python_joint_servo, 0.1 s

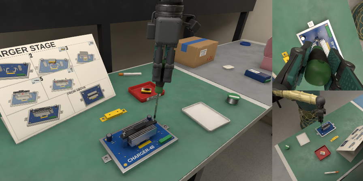R joints 142 26 57 90 -44 -87 -14, 719 -77 241, 0 1 -100, -89 46 1, 31. Torso joints 470. Base. Camera 341 163 440, 79 -34 -51, -38 -92 3
arm.servo_j([2.482, 0.452, 0.987, 1.563, -0.772, -1.522, -0.251])
arm.gripper.move(0.031)
torso.move(0.470)
base.move(0.000, 0.000, 0.000)

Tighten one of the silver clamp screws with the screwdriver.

arm.servo_j([2.418, 0.482, 1.084, 1.556, -0.843, -1.572, -0.677])
arm.gripper.move(0.022)
